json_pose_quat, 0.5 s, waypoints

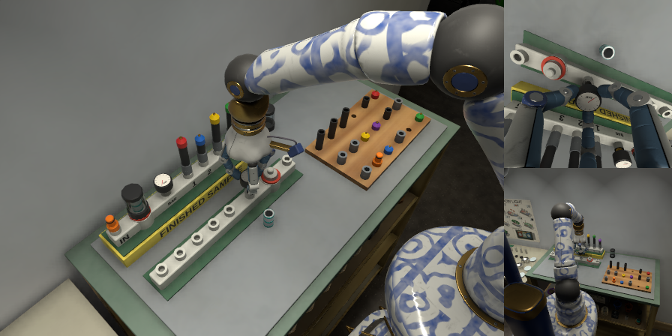R 523 182 104, 0 0 -100, 2 100 0, 30, tips 0 -23 146, 20 12 146, -20 12 146. Base. Camera 123 523 770, 48 -42 -77, -66 -75 -1
{"arm": {"position": [0.523, 0.182, 0.104], "rotation": [0.002, 0.012, 1.000, 0.002], "gripper": 0.030, "thumb": [0.000, -0.023, 0.146], "index": [0.020, 0.012, 0.146], "middle": [-0.020, 0.012, 0.146]}, "base": [0.000, 0.000, 0.000]}

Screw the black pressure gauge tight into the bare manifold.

{"arm": {"position": [0.523, 0.180, 0.090], "rotation": [0.003, 0.021, 1.000, 0.002], "gripper": 0.016, "thumb": [0.000, -0.001, 0.134], "index": [-0.006, -0.004, 0.129], "middle": [0.006, -0.005, 0.129]}}
